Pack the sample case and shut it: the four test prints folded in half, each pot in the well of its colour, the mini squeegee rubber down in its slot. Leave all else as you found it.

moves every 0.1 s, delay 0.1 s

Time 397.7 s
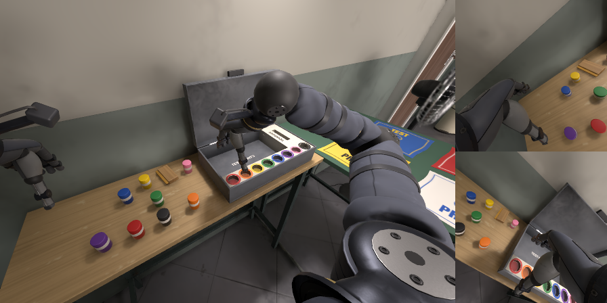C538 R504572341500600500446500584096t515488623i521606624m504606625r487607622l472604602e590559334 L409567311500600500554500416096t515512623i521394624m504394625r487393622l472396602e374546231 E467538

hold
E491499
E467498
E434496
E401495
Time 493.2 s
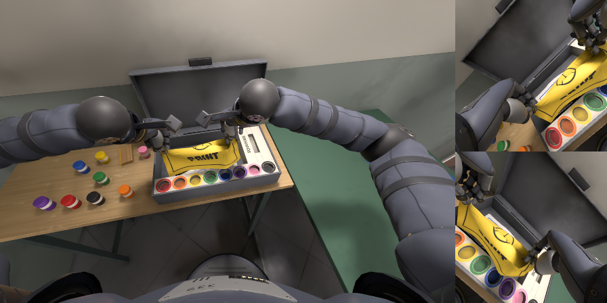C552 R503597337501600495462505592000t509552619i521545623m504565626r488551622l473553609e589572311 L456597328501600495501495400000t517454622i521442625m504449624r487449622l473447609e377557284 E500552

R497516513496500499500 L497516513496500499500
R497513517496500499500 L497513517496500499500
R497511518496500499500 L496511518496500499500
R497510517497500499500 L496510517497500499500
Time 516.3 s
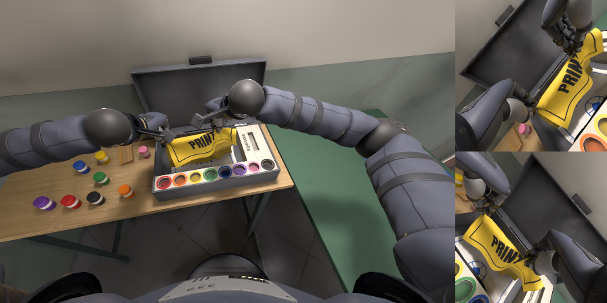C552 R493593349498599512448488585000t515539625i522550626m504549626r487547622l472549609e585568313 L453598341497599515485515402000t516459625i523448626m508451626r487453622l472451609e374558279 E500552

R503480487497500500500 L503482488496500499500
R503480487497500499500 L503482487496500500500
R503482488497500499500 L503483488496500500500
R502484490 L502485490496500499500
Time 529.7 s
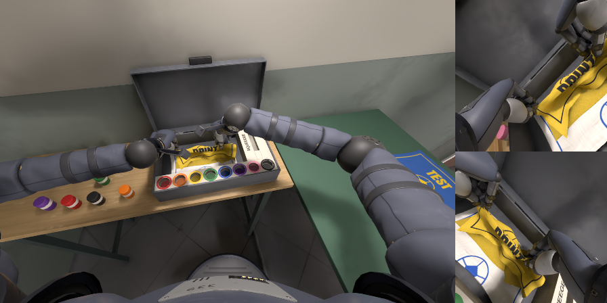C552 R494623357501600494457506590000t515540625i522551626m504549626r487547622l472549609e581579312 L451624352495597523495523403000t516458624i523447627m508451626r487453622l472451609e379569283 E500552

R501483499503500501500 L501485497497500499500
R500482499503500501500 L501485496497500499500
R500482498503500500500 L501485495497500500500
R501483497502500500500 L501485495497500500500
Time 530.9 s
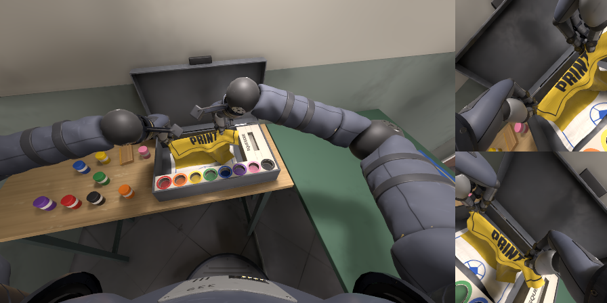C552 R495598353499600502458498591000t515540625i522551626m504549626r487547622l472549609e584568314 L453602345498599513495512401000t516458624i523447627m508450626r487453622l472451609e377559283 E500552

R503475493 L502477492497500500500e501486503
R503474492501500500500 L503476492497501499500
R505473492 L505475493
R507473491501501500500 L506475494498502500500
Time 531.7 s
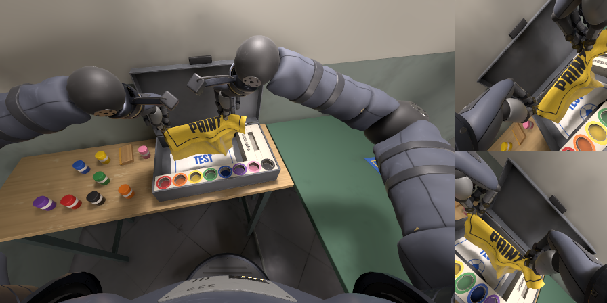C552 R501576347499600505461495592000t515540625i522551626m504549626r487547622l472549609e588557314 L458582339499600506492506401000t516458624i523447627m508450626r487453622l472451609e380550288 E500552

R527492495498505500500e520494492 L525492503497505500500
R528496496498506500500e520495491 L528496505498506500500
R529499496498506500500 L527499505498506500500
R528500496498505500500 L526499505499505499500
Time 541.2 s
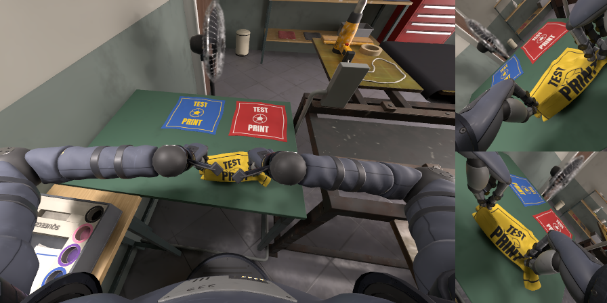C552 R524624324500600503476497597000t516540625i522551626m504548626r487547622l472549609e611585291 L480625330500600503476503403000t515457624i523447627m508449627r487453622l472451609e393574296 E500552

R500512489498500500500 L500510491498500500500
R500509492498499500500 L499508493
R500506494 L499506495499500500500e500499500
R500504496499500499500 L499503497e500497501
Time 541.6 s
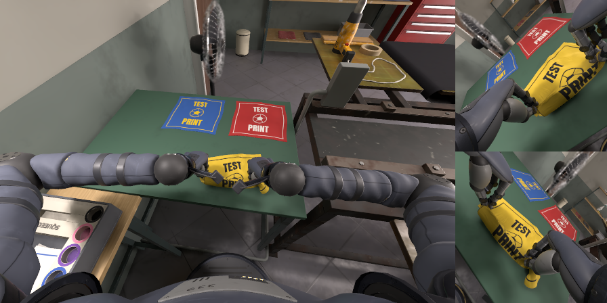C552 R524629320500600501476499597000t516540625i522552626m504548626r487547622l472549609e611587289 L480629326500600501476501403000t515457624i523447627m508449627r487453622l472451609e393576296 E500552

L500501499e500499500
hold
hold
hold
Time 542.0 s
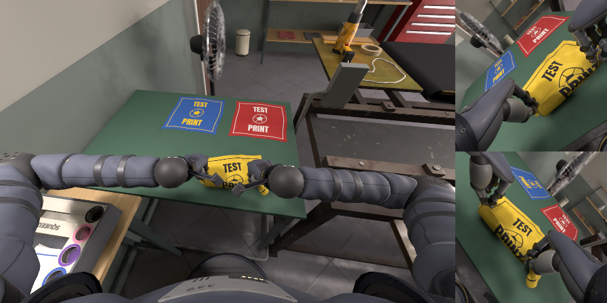C552 R524630319500600500476500597000t516540625i522552626m504548626r487547622l472549609e610588289 L480630325500600500476500403000t515457624i523447627m508449627r487453622l472451609e393576296 E500552

Rt504535482i497478490m501490494r500501500l500501500 Lt505467482i495523489r500499500l500499500
Rt502521490i498491496m500499497r500507500l500505500 Lt503481491i497512495m496505496r500493501l499495500
Rt500500498i499505499m500512501r499517502l499512501 Lt501503498i498495499m496493498r499483502l499487500
Rt500489500i500513500m500513500r500516500l500514500 Lt500514500i498493498m497488499r500484500l500486500
Rt499487500i500508498m500513500 Lt501516501i498488498m499487499l501487500
Rt499487501i500512499m500509499r501505499l501506499 Lt500514501r501495499
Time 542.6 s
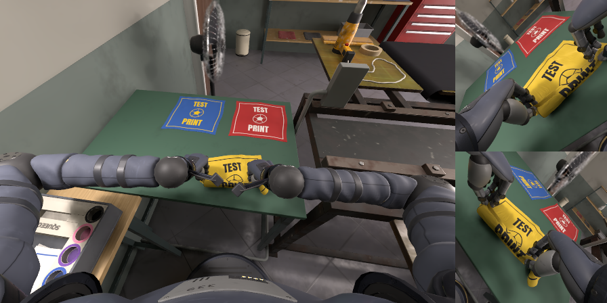C552 R524630319501600500476500597008t516536624i521559626m504559626r487562623l472561610e611588289 L480630326500600500476500403007t515463623i522442625m504440625r487438622l472439609e393576296 E500552

Rt500495500i500505500m500505500l501505500 Lt500505500i499495500m500497500l501496500
Rt501500500i500503500m500502500
Rt500501500i500499500l500502500 Lt500499501i500501501l500499500
Rt500501500i500499500
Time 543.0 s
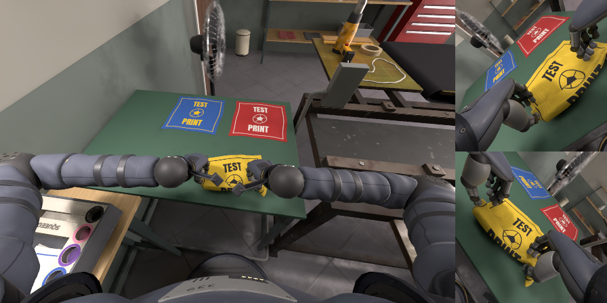C552 R524630319501600500476500597023t515528624i521566625m504565625r488565622l473567609e611588289 L480630326500600500476500403023t515472624i521435625m504435625r488435622l473433609e392576296 E500552

hold
Lt500499500
hold
R500499500 L500499499
R500496500 L500497499
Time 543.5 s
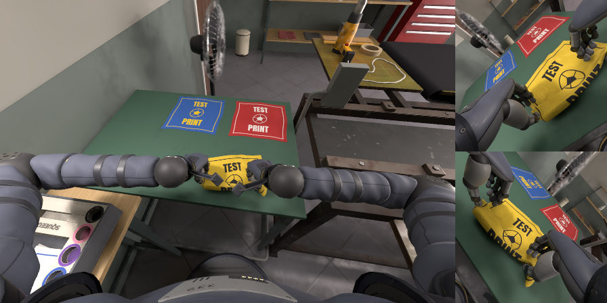C552 R524630319500600500476500597021t515529624i521565625m504565625r488566622l472567609e611588289 L480630326500600500476500403021t515471625i521435626m504435625r488435622l472433609e393576296 E500552

R500493500 L500494500
R500490500 L500492500
R500488501e501492506 L499489500
R501485502 L499487501
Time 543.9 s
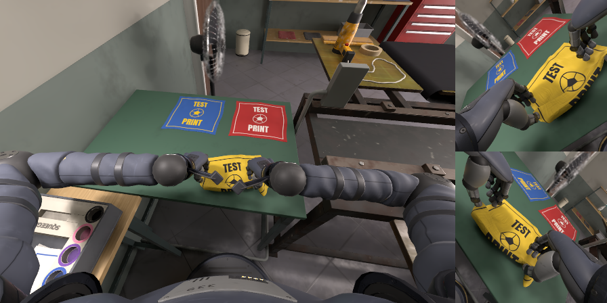C552 R524626320500600500476500597021t515529624i521565625m504565625r488566622l472567609e610586291 L480626326500600500476500403021t515471625i521435626m504435625r488435622l472433609e392574296 E500552

R501486506t500493500i500507500m500507500r500507499l500508500 L499488504t500507500i500494500m500494500r500494500l500494500
R502491512t500490500i500510500m500510500r500510499l500510500 L500492508499499500500t500510500i500490500m500490500r500490500l500490500
R503497517499501500500 L500497512499497500500
R504500520i500504500m500504500r500504500 L501500514499496500500
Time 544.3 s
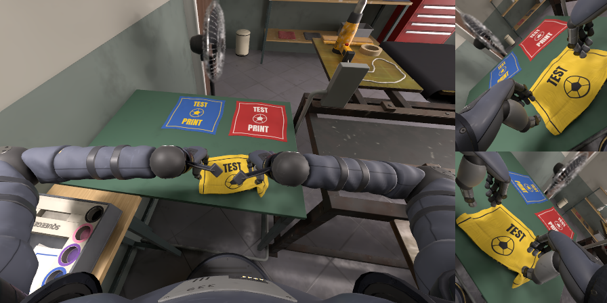C552 R525622324500600499476501597038t515520624i521574625m504574625r488574621l472576609e611583292 L480623329500600500478500403038t515479625i521427626m504426625r488426622l472424609e393572297 E500552

R504502521499501500500t500499500 L501501514499496500500m500499500
R505503522 L500502515499496500500
R505504522499500500500 L500503515499496500500
R505505523499500500500 L500504515499496500500
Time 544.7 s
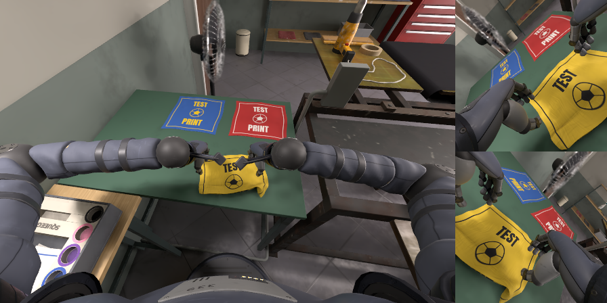C552 R526623332501600498477502597040t515519624i521574625m504575625r488575621l472577609e611582292 L480623334500600498483498401041t515481625i521425626m504425625r488425622l472423609e394572299 E500552

R504505525499501500500 L500504516499496501500e506498506
R504505525 L500504517499496501500
R505504525499501500500e497495505 L500504517499496500500
R505504522 L500504515499497500500
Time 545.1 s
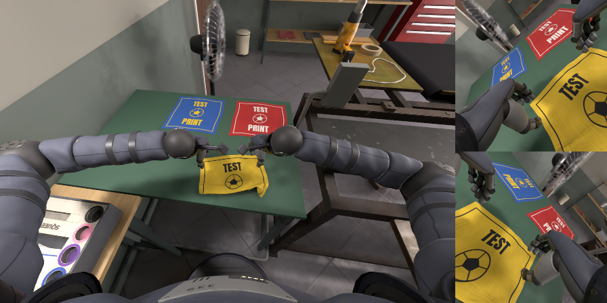C552 R528625344501600496478505597040t515519624i521574625m504575625r488575621l472577609e610581294 L480626342500600496490496401041t515481625i521425626m504425625r488425622l472423609e398572301 E500552

R504503518 L500503512499497500500
R502503513500501500500 L500502509
R501502509 L500501506500498500500
R501501504
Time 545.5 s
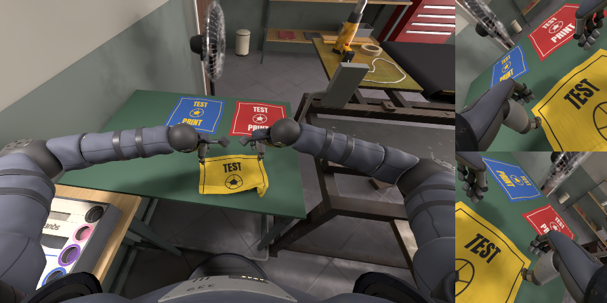C552 R530627350501600495479505598040t515519624i521574625m504575625r488575621l472577609e609580295 L480627346500600495493495400041t515481625i521425626m504425625r488425622l472423609e399573302 E500552

hold
hold
R500500500
L500501500
R500503501 L500503501
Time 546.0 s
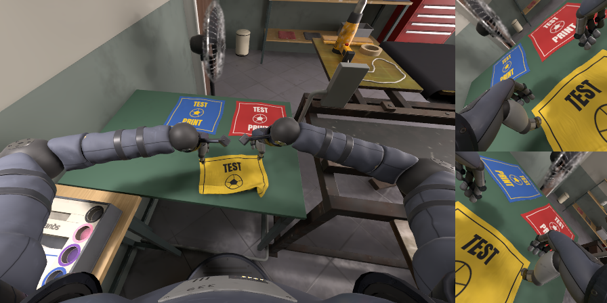C552 R530627351501600495479505598040t515519624i521574625m504575625r488575621l472577609e609580295 L480627347500600495494495400041t515481625i521425626m504425625r488425622l472423609e400573303 E500552

R501506501 L500506502
R501509501 L499509503
R502511502 L499511503
R501513503 L499513503
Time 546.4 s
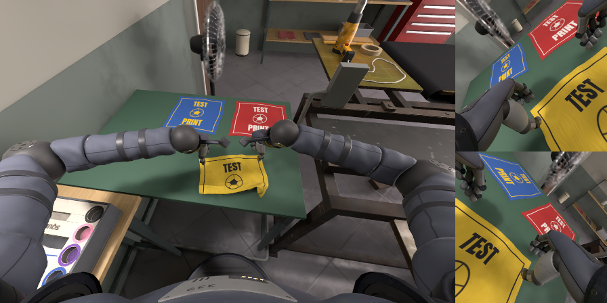C552 R530630351501600495479505598040t515519624i521574625m504575625r488575621l472577609e609581295 L480630348500600495494495400041t515481625i521425626m504425625r488425622l472423609e400574302 E500552

R501513502 L499513502
R500511500 L499511501
R500508500 L500507500
R500505500 L500504500
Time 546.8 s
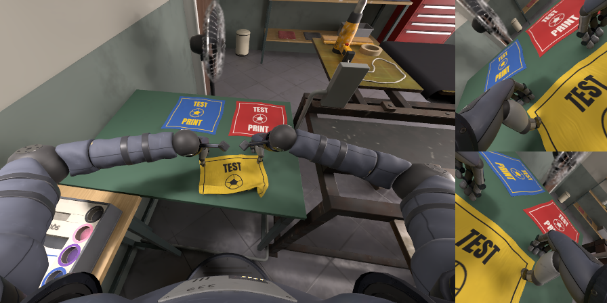C552 R530635352501600495479505598040t515519624i521574625m504574625r488575621l472577609e608584294 L479634348500600495493495400040t515481625i521426626m504425625r488425622l472423609e400577302 E500552

R501504500499500499500 L500505499
hold
hold
R501504499t500505500i500496500m500495500r500495500l500495500 Lt500494500i500505500m500505500r500506500l500504500
hold
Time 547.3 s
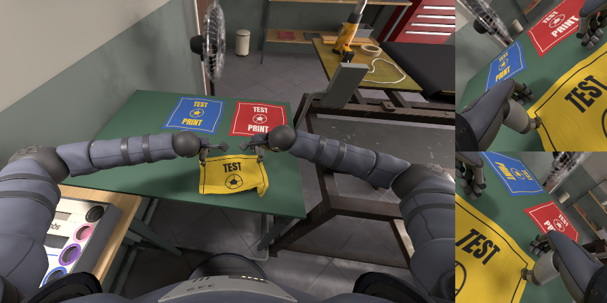C552 R530635353501600496479504598039t515519624i521574625m504574625r488575621l472577609e608584294 L480635349500600496494496400040t515481625i521426625m504425625r488425622l472423609e400577302 E500552

Rt500505500l500495500 Lr500506500l500504500
Rt500504500i500496500m500495500r500496500l500495500 Lt500495500i500506500m500505500r500506500l500505500
Rt500504500i500496500m500495500r500496500l500495500 Lt500496500r500506500l500505500
Rt500504500r500496500l500495500 Lt500496500i500506500m500505500r500506500l500505500
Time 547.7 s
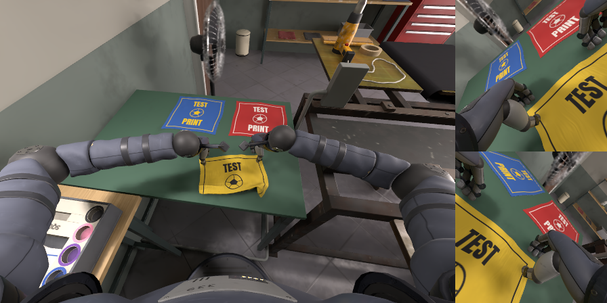C552 R530635353501600496479504598030t515525624i521573625m504568625r488569621l472570609e608584294 L480635349500600496494496400029t515474625i521428626m504432625r488433622l472429609e400577302 E500552

Rt500504500i500495500m500495500r500496500l500495500 Lt500495500i500508499m500505500r500506499l500505500
Rt500504500m500495500r500496500l500495500 Lm500505500r500506499l500505500
Rt500504500i500494500m500495500r500496500l500494500 Lt500496500i500509499m500505500r500506500l500506500
Rt500504500i500494500m500495500r500496500l500494500 Lt500495500m500505500r500505500l500506500
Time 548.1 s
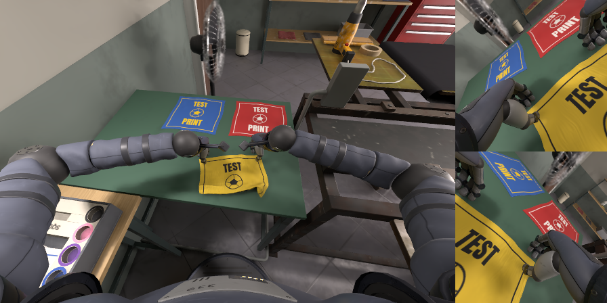C552 R530635353501600496479504598021t515530624i521572626m504561625r488564621l472564609e608584294 L480634349500600496494497400020t515469625i521429626m504438625r488440621l472435609e400577302 E500552

Rt500504500i500493499m500495500r500496500l501494500 Lt500495500m500505500r500505500l500506500
Rt500504500i500492499m500495500r500496500l501494500 Lt500495500i500509499m500505500r500505500l500506500
Rt500504500i500491499m500495500r500496500l500494500 Lt500495500i500509499m500505500r500505500l501506500
Rt500504500m500495500r500496500l500494500 Lt500495500i500509499m500505500l501505500
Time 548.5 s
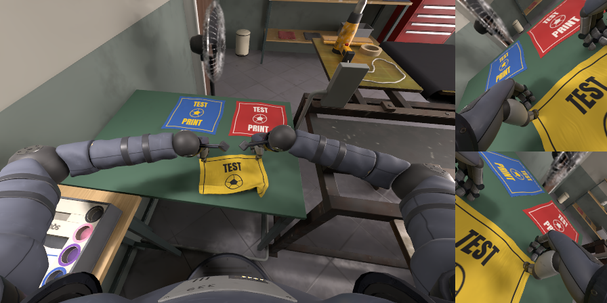C552 R530635353501600496479504598014t515534624i521571626m504556625r488560621l473557609e608584294 L480634349500600497494497400012t515464625i521431626m504443625r488446622l472442609e400577302 E500552

Rt499504500m500495500r500496500l500494500 Lt500495500i500510499m500505500r500505500l500506500
Rt499504500i499491499m500495500r500495500 Lt499494500i500510499m500505500r500504500l500506500
Rt500505500m500495500r500495500 Lt499494500i500511499m500505500
Rt500505500i500491499r500495500 Lt500499500i500513498m500501500r500498500l501498499
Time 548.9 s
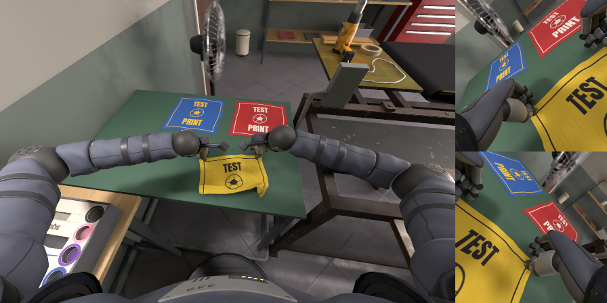C552 R530635353501600496479504598004t515539625i521568627m504549626r488554622l472550610e608584294 L480634349500600497494497400001t515457625i521433627m504450626r488452622l472450610e400577302 E500552

Rt500506500i500490499r500495500 Lt500500499i500514498m500500499
Rt500506500r500496500 Lt500496499i500513498m500504499r500501500l500501500
Ri500489498r500497500 Li500511498
Rt500505499i500489498 Li500512498l500503500
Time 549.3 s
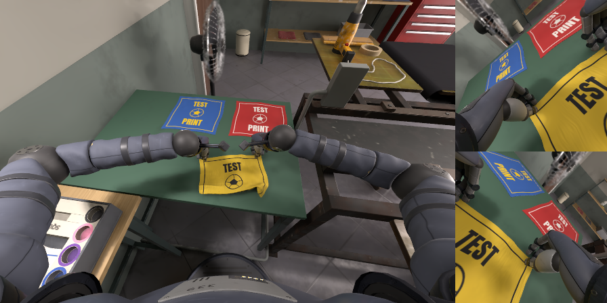C552 R530635353501600496479504598000t515543625i521564627m504548626r488549622l472549609e608584294 L479634349500600496494496400000t515457625i521441627m504450626r487450622l473448609e400577302 E500552

Ri500491499 Li500508498m500502499
Ri500495500 Lt501483494i499509496m500505497
Ri500494499 Lt503469487i498515493m501509495
R501504498499500500500i500493498 Lt505459478i497520490m501512494
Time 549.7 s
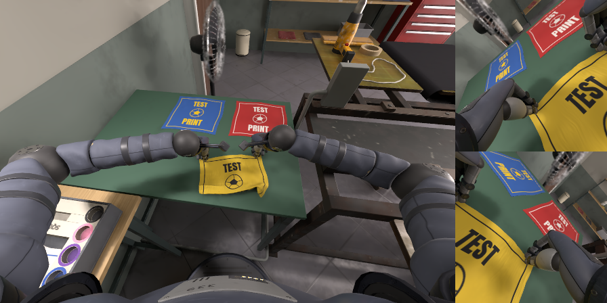C552 R530635353501600496479504598000t515544625i522555626m504549626r488547622l472549609e608584294 L480635349500600495493495400000t514456625i522450625m504452625r488453622l473451609e400577302 E500552

Rt500504499i499494499
R501502496t501518493i498491496m501495497 L499501498
R502499493t502524490i498488495m501493496 L499499495499500501500t505466481i496517492
R502497489500500500500t501510496i499500499m500504499r499509502l497508502 L499497490500500501500t503482491i498507496m498500498r499491502l497491502
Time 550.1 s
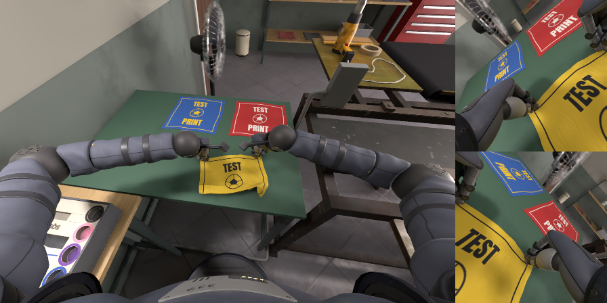C552 R531635352501600495479505598000t515546625i521554626m504548626r488547622l472549609e609584294 L480635348500600495493495400000t515451624i522450626m506453625r488453622l473451609e400577301 E500552

R501496486502500501500t500481501i500517501m499525503r498525503l497525503 L500496486502500500500t500514501i500486501m499479502r498475503l497476503e496498498
R501497485503500501500t500463501i501530500m499535501r499532501l500533501 L501497485503500500500t500536501i499469500m500468501r499468501l499467501e496499498
R501499486503500500500t501467502i500523500m500528501r500529498l502526499 L501499487503500500500t501540502i499473500m500467502r500471498e497500498
R500500492t500475499i500517498m501512498r502516497l502512498 L501500492t500532500i498479499m500482499r502484497l501485498e498501498
